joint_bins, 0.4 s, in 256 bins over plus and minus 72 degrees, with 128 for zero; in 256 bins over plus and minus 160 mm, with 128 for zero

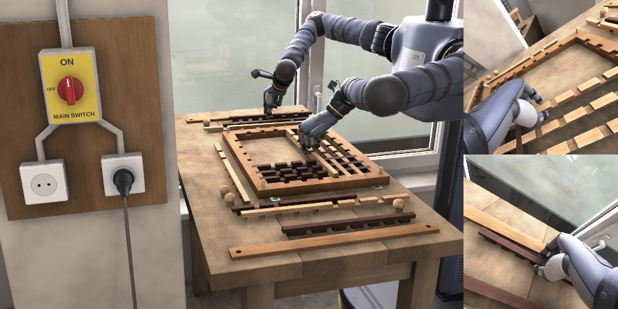R joints 104 67 -125 120 58 -96 152, 440 -411 17, 14 -1 -99, -5 -100 0, 4, tips 15 33 125, 15 60 126, 6 44 74, -10 40 66, -22 39 59. L joints 88 24 -106 128 39 -84 116, 423 -1 29, 1 -17 -99, -100 -2 -1, 3, tips 15 -33 124, 16 -57 125, 6 -45 63, -10 -43 56, -22 -42 51. Torso joints 601. Base. Camera 932 1355 587, -18 -91 -37, -98 20 -2

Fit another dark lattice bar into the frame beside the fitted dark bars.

128 128 128 128 128 128 128 1 130 137 125 130 119 124 128 128 125 128 128 124 129 129 124 127 132 126 129 123 135 130 0 128 128 128 128 128 128 128 128 128 128 128 128 128 128 128 128 128 128 128
